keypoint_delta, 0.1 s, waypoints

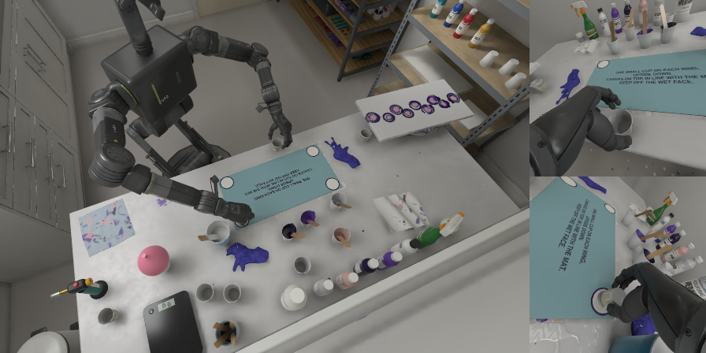R -97 1039 359, 0 100 0, 100 0 2, 29, tips 15 23 125, 24 67 125, 6 68 125, -10 42 58, -22 42 52. L 60 1036 728, -21 94 -27, -80 0 60, 64, tips 15 -7 124, 24 -86 125, 7 -86 125, -10 -40 66, -21 -39 59. Base. Camera 1097, 0 89 46, 100 0 0

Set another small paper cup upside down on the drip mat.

R500508500515500500486500500t500507499i500498500m500496499r500500500l500500500 L499513501497499502504499497t500500500i500500500m500500500r500500500l501500499 B500500500
